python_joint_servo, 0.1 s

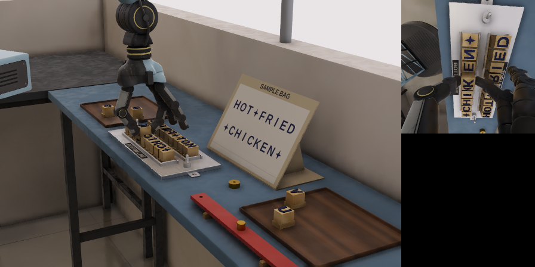R joints 19 35 -6 135 5 10 3, 463 -200 62, -1 -5 -100, 85 -53 2, 24, tips 0 -25 175, 30 95 176, 0 22 178, -30 98 176. Torso joints 557. Camera -700 -1039 535, 82 47 -33, 50 -87 0
arm.servo_j([0.330, 0.606, -0.111, 2.354, 0.083, 0.173, 0.061])
arm.gripper.move(0.024)
arm.move_thumb(0.000, -0.025, 0.175)
arm.move_index(0.030, 0.095, 0.176)
arm.move_middle(0.000, 0.022, 0.178)
arm.move_ring(-0.030, 0.098, 0.176)
torso.move(0.557)

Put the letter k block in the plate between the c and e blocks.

arm.servo_j([0.334, 0.630, -0.106, 2.352, 0.084, 0.149, 0.060])
arm.gripper.move(0.009)
arm.move_thumb(0.000, -0.013, 0.172)
arm.move_index(0.030, 0.094, 0.177)
arm.move_middle(0.000, 0.003, 0.171)
arm.move_ring(-0.030, 0.098, 0.175)
